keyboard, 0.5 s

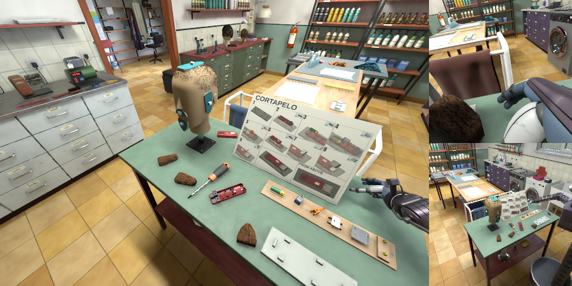R 539 504 359, -37 66 65, 89 5 46, 71, tips 13 -2 104, 20 81 106, 5 81 105, -9 34 55, -18 33 50. Base. Head 21 40. Camera 1412, 0 64 77, 100 0 0

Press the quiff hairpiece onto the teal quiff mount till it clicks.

> a3 f2 w4 i1 x1
